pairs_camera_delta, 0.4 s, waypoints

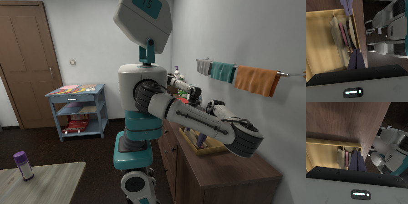R 268 243 836, -18 85 49, -96 -5 -26, 1. L 236 185 977, -16 98 11, -97 -14 -21, 2. Base. Camera 588, -2 -94 -35

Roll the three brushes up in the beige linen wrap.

R: position x=-2 y=-5 z=-2 rotation rx=+0.6 ry=+0.0 rz=+0.0 grip=-1 | L: position x=-1 y=-4 z=-2 rotation rx=+0.1 ry=+0.2 rz=-2.0 grip=-2
